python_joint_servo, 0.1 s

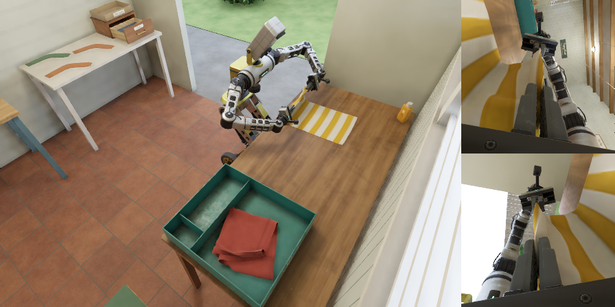R joints 80 67 -93 106 0 54 -36, 401 -114 123, -6 100 -1, 39 2 -92, 5. L joints 80 72 -95 113 2 46 -39, 389 114 122, 4 -100 -1, -40 -3 92, 6. Torso joints 234. Base. Camera 944 -1368 1180, -44 51 -74, 79 61 -5
right.servo_j([1.393, 1.162, -1.624, 1.845, -0.002, 0.946, -0.633])
right.gripper.move(0.005)
left.servo_j([1.403, 1.249, -1.659, 1.976, 0.037, 0.805, -0.682])
left.gripper.move(0.006)
torso.move(0.234)
base.move(0.000, 0.000, 0.000)

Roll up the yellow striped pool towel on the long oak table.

right.servo_j([1.395, 1.162, -1.628, 1.837, 0.015, 0.958, -0.583])
right.gripper.move(0.000)
left.servo_j([1.400, 1.249, -1.659, 1.973, 0.062, 0.809, -0.642])
